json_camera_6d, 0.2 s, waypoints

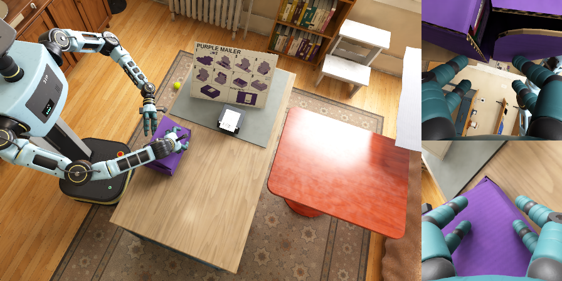R -147 -11 1315, 25 -21 94, 47 88 7, 58, tips 18 -37 131, 19 37 131, -19 38 132, -19 -37 131. L -294 -46 1354, 12 95 -29, 30 -32 -90, 53, tips 19 33 131, 19 -37 131, -19 -37 131, -19 37 131. Base. Camera 2094, 5 -43 -90
{"right": {"position": [-0.147, -0.011, 1.315], "rotation": [0.846, -0.425, -0.322, 0.470, 0.879, 0.074], "gripper": 0.058, "thumb": [0.018, -0.037, 0.131], "index": [0.019, 0.037, 0.131], "middle": [-0.019, 0.038, 0.132], "ring": [-0.019, -0.037, 0.131]}, "left": {"position": [-0.294, -0.046, 1.354], "rotation": [0.945, -0.021, 0.326, 0.303, -0.315, -0.899], "gripper": 0.053, "thumb": [0.019, 0.033, 0.131], "index": [0.019, -0.037, 0.131], "middle": [-0.019, -0.037, 0.131], "ring": [-0.019, 0.037, 0.131]}, "base": [0.000, 0.000, 0.000]}

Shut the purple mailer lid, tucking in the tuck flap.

{"right": {"position": [-0.152, -0.012, 1.322], "rotation": [0.804, -0.515, -0.296, 0.530, 0.847, -0.034], "gripper": 0.057, "thumb": [0.018, -0.037, 0.131], "index": [0.019, 0.037, 0.131], "middle": [-0.019, 0.038, 0.131], "ring": [-0.019, -0.037, 0.131]}, "left": {"position": [-0.296, -0.041, 1.369], "rotation": [0.961, -0.050, 0.272, 0.239, -0.344, -0.908], "gripper": 0.051, "thumb": [0.020, 0.033, 0.130], "index": [0.019, -0.034, 0.131], "middle": [-0.019, -0.034, 0.131], "ring": [-0.019, 0.034, 0.131]}, "base": [0.000, 0.000, 0.000]}
